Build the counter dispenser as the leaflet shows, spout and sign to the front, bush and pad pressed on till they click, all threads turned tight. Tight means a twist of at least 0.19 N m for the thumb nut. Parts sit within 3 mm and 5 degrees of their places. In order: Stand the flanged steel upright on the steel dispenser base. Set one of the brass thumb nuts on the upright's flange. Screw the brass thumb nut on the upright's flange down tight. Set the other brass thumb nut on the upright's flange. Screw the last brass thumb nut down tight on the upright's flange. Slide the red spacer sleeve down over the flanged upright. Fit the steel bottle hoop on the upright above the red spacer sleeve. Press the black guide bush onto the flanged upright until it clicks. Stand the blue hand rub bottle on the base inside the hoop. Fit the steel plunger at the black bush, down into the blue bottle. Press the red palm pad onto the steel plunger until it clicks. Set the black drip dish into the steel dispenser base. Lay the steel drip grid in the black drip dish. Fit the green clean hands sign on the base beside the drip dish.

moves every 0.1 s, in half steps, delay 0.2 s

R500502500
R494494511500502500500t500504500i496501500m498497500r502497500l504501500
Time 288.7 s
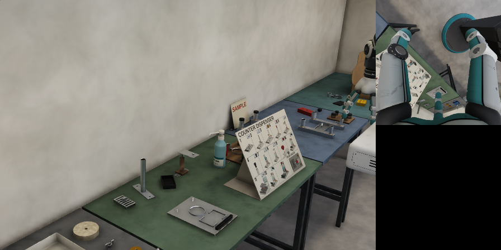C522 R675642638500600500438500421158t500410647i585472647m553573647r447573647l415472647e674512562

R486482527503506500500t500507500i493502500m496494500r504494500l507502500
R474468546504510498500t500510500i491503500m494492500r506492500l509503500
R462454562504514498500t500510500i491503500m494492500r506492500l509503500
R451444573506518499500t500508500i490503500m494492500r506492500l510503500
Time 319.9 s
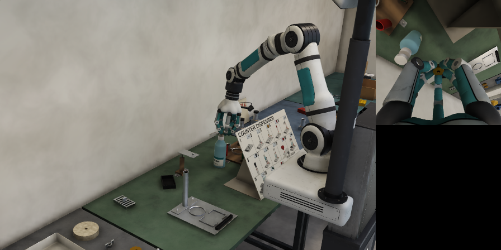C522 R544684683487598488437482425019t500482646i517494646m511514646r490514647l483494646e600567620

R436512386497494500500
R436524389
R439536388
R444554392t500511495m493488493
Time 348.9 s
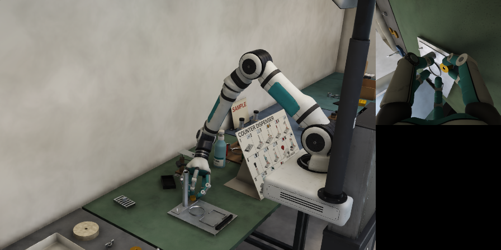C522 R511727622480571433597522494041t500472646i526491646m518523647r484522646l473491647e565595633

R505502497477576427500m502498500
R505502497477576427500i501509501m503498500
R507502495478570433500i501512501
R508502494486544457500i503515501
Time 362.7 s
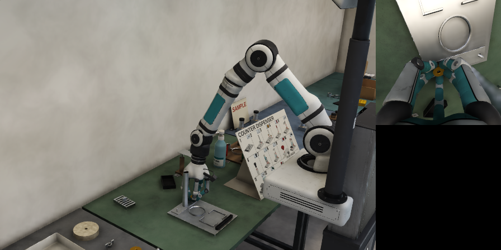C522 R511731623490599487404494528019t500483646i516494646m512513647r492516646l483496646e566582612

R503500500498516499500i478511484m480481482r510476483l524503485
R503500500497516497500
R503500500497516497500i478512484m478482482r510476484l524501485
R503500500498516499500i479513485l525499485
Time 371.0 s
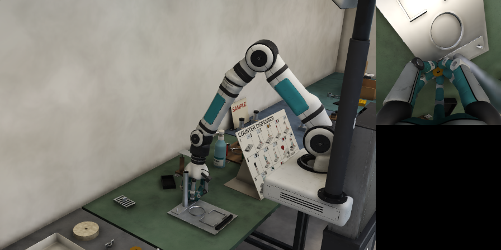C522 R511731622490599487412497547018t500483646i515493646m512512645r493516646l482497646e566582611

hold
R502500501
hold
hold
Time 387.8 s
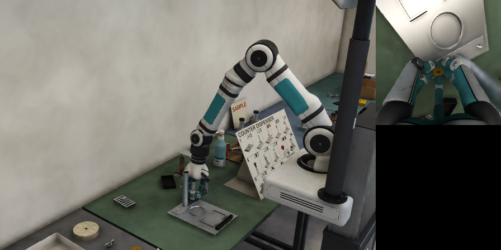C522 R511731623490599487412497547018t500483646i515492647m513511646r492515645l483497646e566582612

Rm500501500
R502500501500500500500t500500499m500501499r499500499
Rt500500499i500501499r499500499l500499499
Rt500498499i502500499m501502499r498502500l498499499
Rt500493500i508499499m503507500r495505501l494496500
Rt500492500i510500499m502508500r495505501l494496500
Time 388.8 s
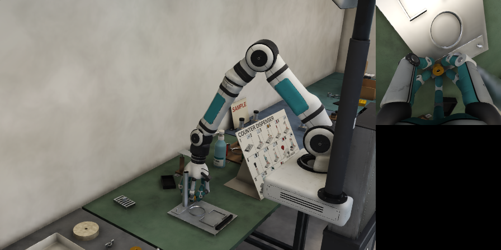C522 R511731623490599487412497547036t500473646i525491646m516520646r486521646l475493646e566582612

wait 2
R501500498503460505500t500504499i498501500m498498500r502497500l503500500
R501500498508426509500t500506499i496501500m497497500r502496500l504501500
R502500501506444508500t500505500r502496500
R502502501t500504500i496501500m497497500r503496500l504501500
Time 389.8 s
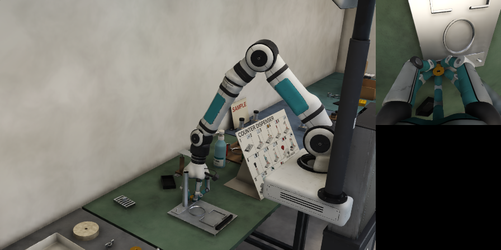C522 R511731623490599487401492513025t500480647i521493646m512517646r488516647l479493646e566582612

Ri498500500m500499500r500500499l501500500
Rt500510496i491503495m494492495r507491494l509503495
R502502501498506499500t500517492i481506488m488484488r514482488l519507488
R502502501498514499500t500521488i474508482m484478481r517476481l526509481
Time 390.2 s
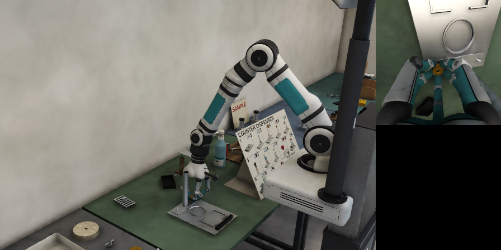C522 R511731623490599487401492513023t500479647i518494647m511515647r488515647l481494647e566582611

R502500501498516499500r516477482l525508483
R501500498498516499500t500518490i477507485m485481484r513479485l521506486
R501500498497516497500t500520488i476509482m483480482r513476482l524506484
R502500501497516497500i476509483
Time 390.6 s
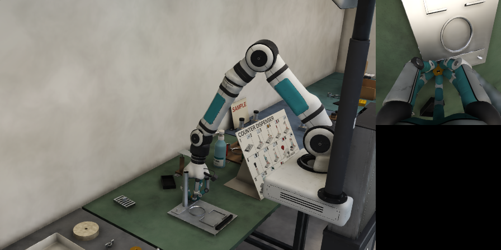C522 R511731623490599487403493522018t500482646i517494646m511513646r492515646l484495645e566582612

R502500501498518499500
R503500500498518499500i477510483m482481482r512475482l524504484
R503500500498516499500
R502500501498516499500i478512484m480482483l525502485
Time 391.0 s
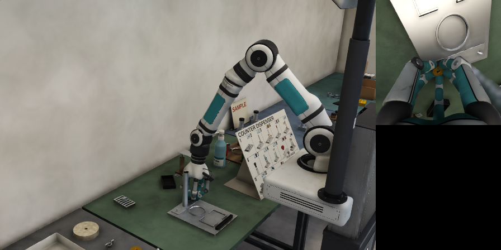C522 R511731623490599487406495534018t500482646i516493646m512512646r492515646l483497645e566582612

R500500500497516497500
R500500500497516497500i478513484m479483483r512474482l525500485
hold
Ri479515484m478484483r510474482l526498485
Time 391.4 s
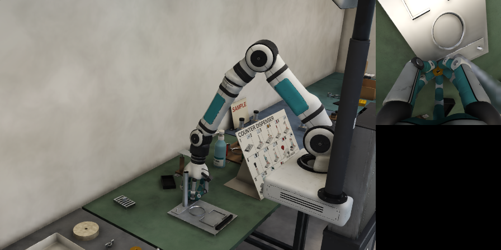C522 R511731623491599487410497544018t500482646i515492645m513511646r492515646l483497645e566582612

hold
R503500500i479516484m477485483l526497485
Rt500515491i483509488m485486487r508479487l519501489
Rt500505498i494505497m493496497r503492497l507499497
Rt500499500i501500500m500501500r499500500l499500500
Rm500501500
R503500500500502500500t500499499r499500499
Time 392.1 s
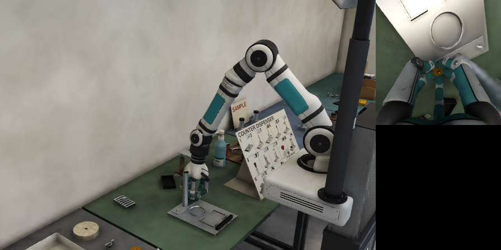C522 R511731623490599487411497546019t500482646i516491646m513511646r493515646l482498645e566582612

Ri501500499m500501499r499500499l500499499
Rt500497499i503500499m501502499r498501499l498498499
Rt500494500i507499500m503507500r494505500l494495500
Ri507500501m502508500r493505500l493495501
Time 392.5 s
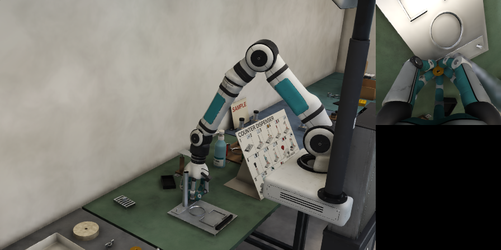C522 R511731623490599487412497547023t500480646i517491646m515513646r491517646l480498646e566582612

Ri505501501m501506501r495504501l496496501
Rt500499501r498501501l499498501
Rm499501501
Rm499501500
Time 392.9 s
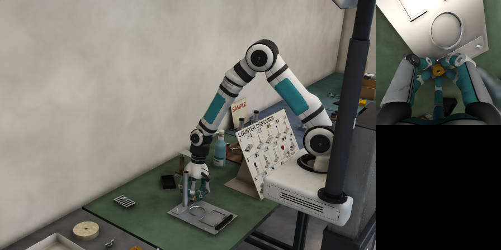C522 R511731623490599487412498547036t500474646i524491646m516520646r485521646l475493646e566582612

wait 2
R503476505t500504500i498501501m498497500r502497500l503501500
R508448512500500503500t500503499i498501500m498498499r502497499l503501499
R516424531504502508500t500509496i489504495m493490495r507489494l511504495
R521412550509504515500t500501500i498501500m499499500r501498500l502501500
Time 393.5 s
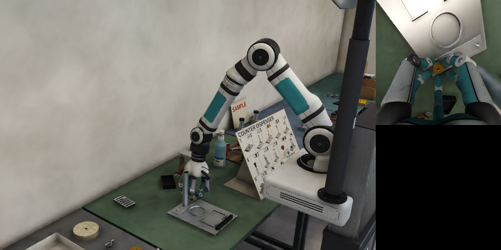C522 R511727623490599487412497547033t500476647i524492647m515520646r486520647l476492646e567581611

R527410568513512516500t500504499i494502498m497496498r503495498l505502498
R532414581513520516500t500509496i488504494m493490494r507490494l512504494
R538422590513524516500t500499500i500500501m500501500r500500501l499500500
R541430595514526514500t500495502i506498503m504505503r496506503l494498503
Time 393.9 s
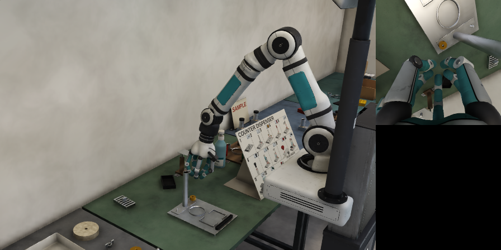C522 R516709635479598495416485552021t500481645i518494645m511515644r490514644l482494644e583570609

R541438598514528511500m505507505r494508505l491497505
R544444601514530511500t500497502
R549452604512530510500
R551458606511530509500
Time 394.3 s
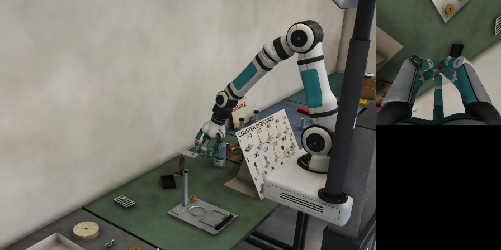C522 R524694656470595509430471565026t500479646i520494646m512517646r488517646l480494646e599564606

R552464607509532508500
R556472608511532506500
R562480607507532504500
R562486607505532504500
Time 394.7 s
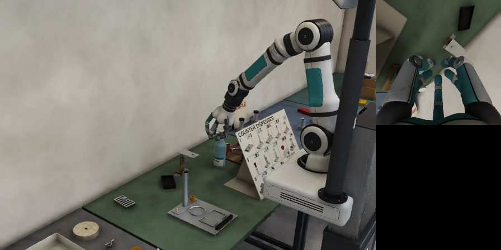C522 R535685679467591523448462577028t500478647i521493646m513518647r487518647l479493646e606562606

R565494607502532504500
R568500607500532503500
R569508605499534502500
R570516604496532502500
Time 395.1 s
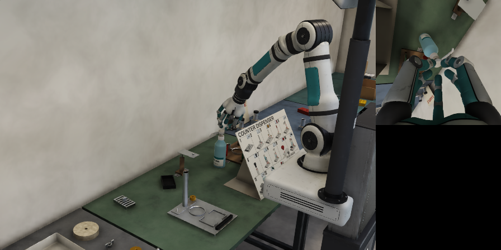C522 R549682703471590533469459586028t500478647i521493646m513518647r487518647l479493646e608563611

R571524602493532502500
R572530598490532502500
R573536593489532501500
R575544592487532503500
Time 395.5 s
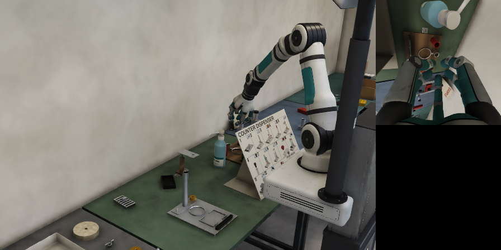C522 R564685725477591535491463592028t500478647i521493646m513518647r487518647l479493646e607568624

R574552589485532503500
R574560583482532503500
R572568577479532504500
R568576571478532505500
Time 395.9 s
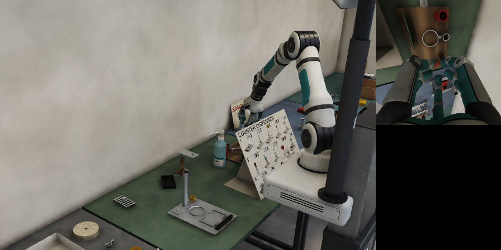C522 R580695745483594529514474595028t500478647i521493646m513518647r487518647l479493646e609578642

R557580557481532505500
R542578540483528505500
R523564519492518504500
R511548506497510503500
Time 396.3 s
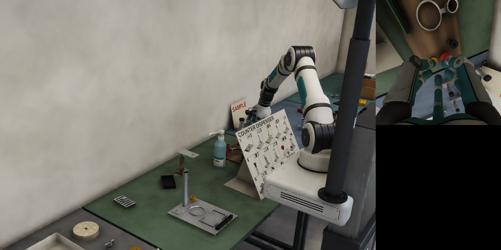C522 R593711758485597517537490592028t500478647i521493646m513518647r487518647l479493646e612595660

R501526498
hold
hold
hold
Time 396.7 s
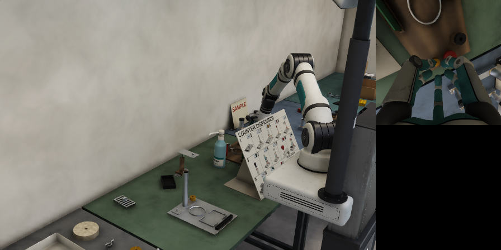C522 R596720760484598515543494590028t500478647i521493646m513518647r487518647l479493646e614603666

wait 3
R500500497
hold
R500500497
hold
hold
R502518501
R502536504498500499500
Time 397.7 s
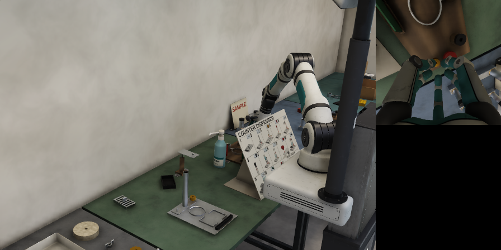C522 R595720760484598515543493590028t500478647i521493646m513518647r487518647l479493646e614603666

R502538504
R500528503
R500524500
R500522500
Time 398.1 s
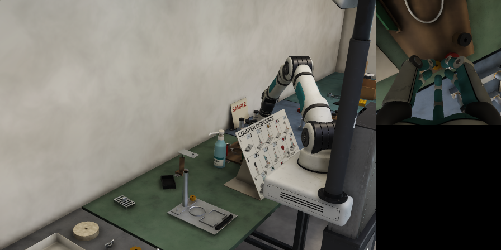C522 R595726760484598514543494590028t500478647i521493646m513518647r487518647l479493646e613607668

R501522498
R501520498
hold
R500504500
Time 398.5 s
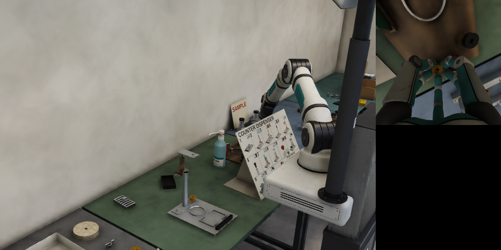C522 R595730761484598514543494590028t500478647i521493646m513518647r487518647l479493646e613610669

hold
hold
Rt500502500i499500500m499499500r501498500l501500500
Rt500505500i496501500m497496500r503496500l504501500
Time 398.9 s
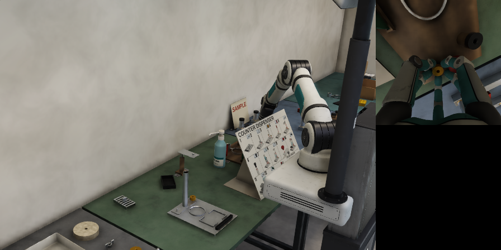C522 R596732761484598514543494590028t500478647i521493646m513518647r487518647l479493646e613611670

Rt500505500
Rt500505500i496502500m497496500r504495500l504501500
Rt500501499i500501500m499499499r501498499l501500500
Rt500505497i494502497m496494496r505493496l506502497
R500502497t500509495i488503493m492489493r508489492l512504493
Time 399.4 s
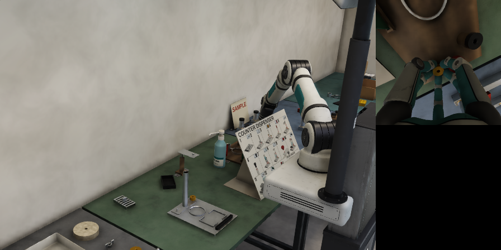C522 R596732761484598514543494590022t500482648i518494647m511515647r489516648l481494647e613611670

Rt500512493i485504491m491487491r510486490l515505491
Rt500512494i486504492m491488492
hold
Rt500509495i489504494m493491494r507488493l511504494
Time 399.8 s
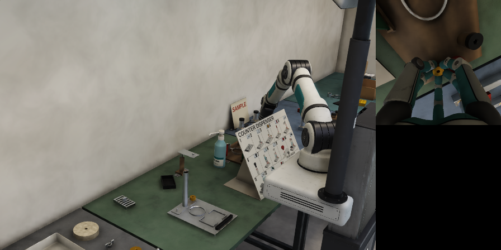C522 R595732761484598514543494590019t500482647i517494646m510514646r490515647l483494646e613611670

Rt500508496i492503496m495492495r506490494l509504495
hold
R501496498
R500474497501494498500r506490494
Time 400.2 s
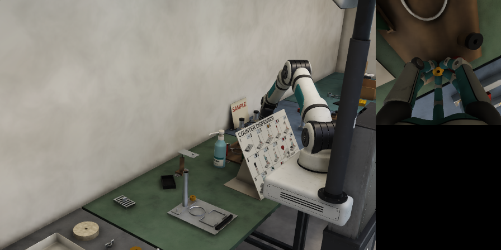C522 R595732761484598514543494590019t500482647i517494646m510514646r490514647l483494646e613611670

R496446492503484497500
R482422472506466492500
R466414449509448489500
R450416428510440488500t500509496i490502495m494492495r506489494l510504495
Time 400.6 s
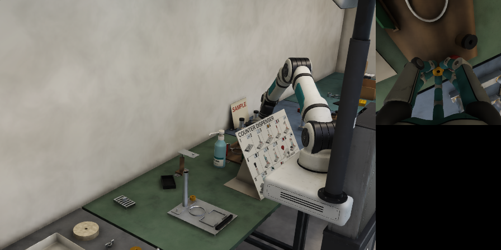C522 R595726760485598514538492592020t500482647i517494646m510514646r490515647l482494646e613607668

R442424416507438488500t500510495i489503494m493490494r507488493l511505494
R437434410506440487500t500511494i487503493m492489493r508487491l513505492
R435440406506440487500t500512494i487504493r509486491l514505492
R435446403506440487500
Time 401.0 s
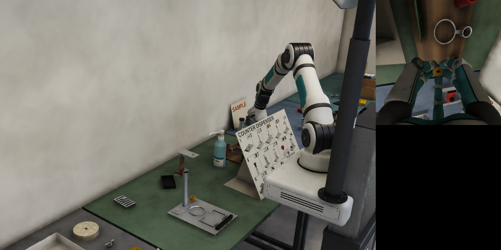C522 R585709747487598516497484599020t500482647i517494646m510514646r490515647l482494646e609589655

R433448402506442487500r508486491
R433452402506442487500t500511494
R432454400504440488500
R432458400504440488500
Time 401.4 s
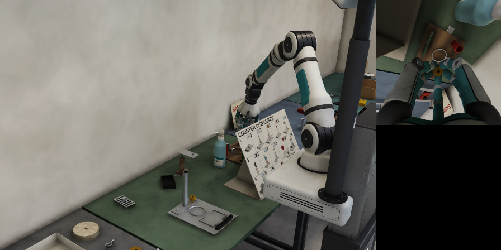C522 R571697726490598516453482587019t500482647i517494646m510514646r490514646l483494646e604576638

R433460399503440487500
R431460398503438487500
R431462398503438487500
R433464399503436487500
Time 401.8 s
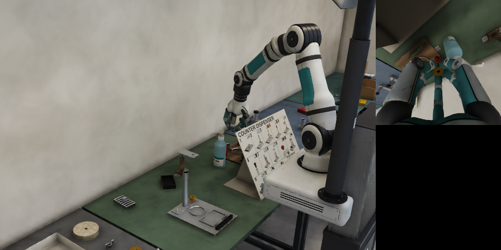C522 R557687705493598516419485557019t500482647i517494646m510514646r490514646l483494646e603568622

R434464397501434486500
R433466396501432486500
R431468398501432486500
R433470396501430486500
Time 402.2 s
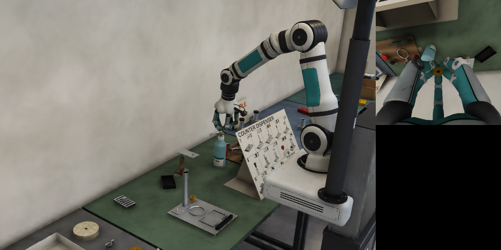C522 R542679683496599516401494512019t500482647i517494646m510514646r490514646l483494646e603563609

R433470396501426483500
R434474394501422483500
R433476396498420483500
R434480394497418482500
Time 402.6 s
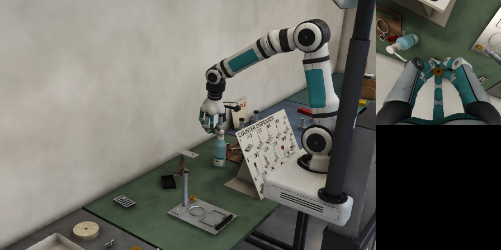C522 R527672660499599517408506460019t500482647i517494646m510514646r490514646l483494646e603562601

R435484396498414480500
R440490399498412480500
R443494405495410481500i487503493l513506492
R450502413494410479500
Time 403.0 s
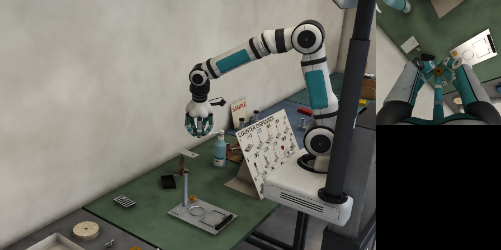C522 R513667637503598517450516415019t500482647i517494646m510514646r490514646l483494646e599563597

R455512419494412479500
R463524426492412481500
R469536433492410481500
R476556444491410480500
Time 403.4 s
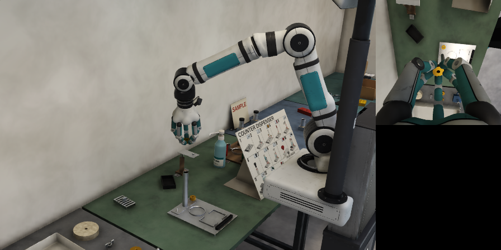C522 R502667618507598517516516403019t500482647i517494646m510514646r490514646l483494646e590565594

R480576452491412480500
R488600464491420482500
R495618475491432485500
R500626487493452489500
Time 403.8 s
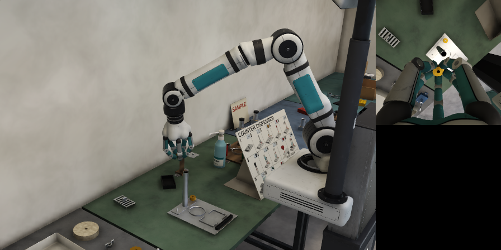C522 R496679605511598517574503433019t500482647i517494646m510514646r490514646l483494646e579570591

R502626494497472495500
R504616498
R504602498499498502500
R503576500499500502500
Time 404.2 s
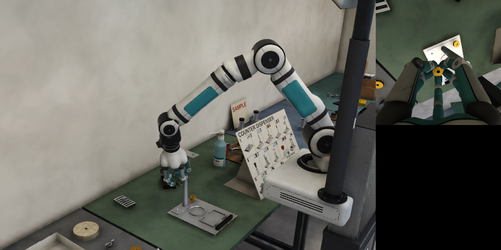C522 R495705601514597518594493466019t500482647i517494646m510514646r490514646l483494646e565579590

R502552501
R502526501
Rt500512494m493489494r507486492
hold
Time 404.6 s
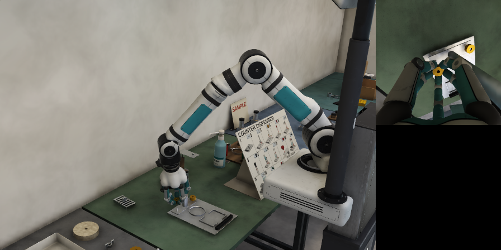C522 R495722601514598517594493467019t500482647i517494646m510514646r490514646l483494646e556587590

hold
hold
hold
hold
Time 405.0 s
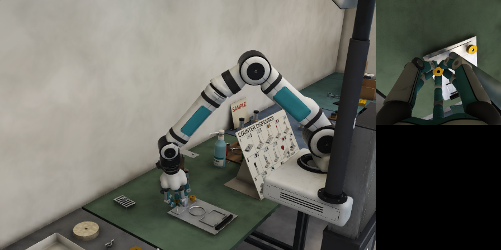C522 R495723601513598517594493467019t500483647i517494646m510514646r489514647l483494646e556588590

R503500503
hold
R503500503
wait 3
R502504501
R502510501
